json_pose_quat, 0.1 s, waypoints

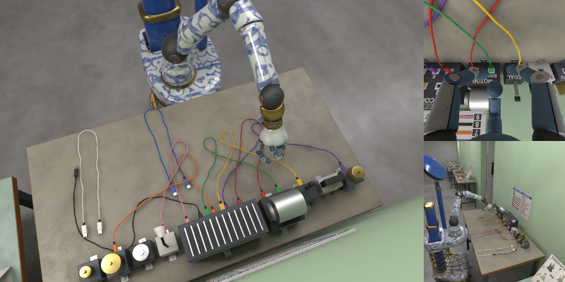R 612 190 106, 55 -1 -83, 42 87 27, 34, tips 0 -20 142, 29 17 146, 18 -10 96. Base. Camera 861 -159 1086, -37 16 -92, 34 94 2
{"arm": {"position": [0.612, 0.190, 0.106], "rotation": [0.279, 0.249, 0.925, 0.071], "gripper": 0.034, "thumb": [0.000, -0.020, 0.142], "index": [0.029, 0.017, 0.146], "middle": [0.018, -0.010, 0.096]}, "base": [0.000, 0.000, 0.000]}

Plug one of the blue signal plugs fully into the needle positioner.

{"arm": {"rotation": [0.280, 0.251, 0.924, 0.071], "thumb": [0.000, -0.021, 0.142], "middle": [0.018, -0.010, 0.095]}, "base": [-0.001, -0.019, 0.000]}
